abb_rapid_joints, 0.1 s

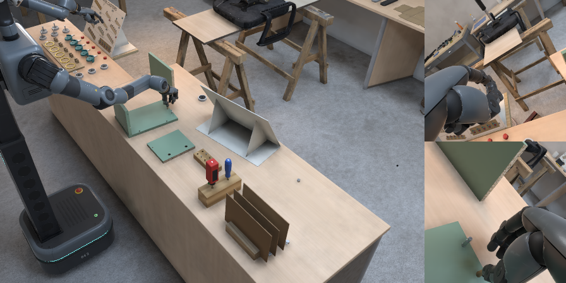R joints 42 11 -35 46 32 -40 3, 705 -104 49, -1 0 -100, 91 41 -1, 19, tips 17 29 123, 25 65 124, 6 64 124, -13 40 67. L joints 57 109 -78 124 47 -40 75, 552 422 340, 11 3 -99, -96 -26 -11, 0, tips 36 -78 95, 30 -110 121, 6 -40 67, -13 -36 62. Torso joints 756. Base. Camera -251 -1741 1466, 45 59 -67, 80 -61 1
T_ROB_R: MoveAbsJ [41.8,11.5,-34.9,46.1,32.4,-40.4,3.4], vmax, fine, tool0;
T_ROB_R: g_MoveTo 18.7;
T_ROB_R: Set_thumb [16.6,29.0,123.3];
T_ROB_R: Set_index [25.1,64.7,124.2];
T_ROB_R: Set_middle [5.6,63.7,124.2];
T_ROB_R: Set_ring [-13.1,40.3,66.6];
T_ROB_L: MoveAbsJ [57.3,108.8,-77.7,124.4,46.8,-40.1,75.2], vmax, fine, tool0;
T_ROB_L: g_MoveTo 0.0;
T_ROB_L: Set_thumb [36.1,-77.5,95.2];
T_ROB_L: Set_index [29.5,-110.2,120.9];
T_ROB_L: Set_middle [5.6,-40.0,67.1];
T_ROB_L: Set_ring [-12.9,-36.5,62.0];
Set_torso [755.8];
Set_base [0.0,0.0,0.0];

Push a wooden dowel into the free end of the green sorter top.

T_ROB_R: MoveAbsJ [41.8,11.2,-35.0,44.6,33.0,-39.2,2.8], vmax, fine, tool0;
T_ROB_R: g_MoveTo 15.2;
T_ROB_R: Set_thumb [18.5,32.7,122.8];
T_ROB_R: Set_index [25.2,64.8,124.3];
T_ROB_R: Set_middle [5.6,63.6,124.2];
T_ROB_R: Set_ring [-13.5,40.2,66.0];
T_ROB_L: MoveAbsJ [57.5,107.9,-77.5,123.7,47.8,-40.1,74.2], vmax, fine, tool0;
T_ROB_L: Set_thumb [35.1,-77.5,94.2];
T_ROB_L: Set_index [29.4,-109.9,121.0];
T_ROB_L: Set_middle [5.6,-40.6,64.9];
T_ROB_L: Set_ring [-12.8,-37.3,59.3];
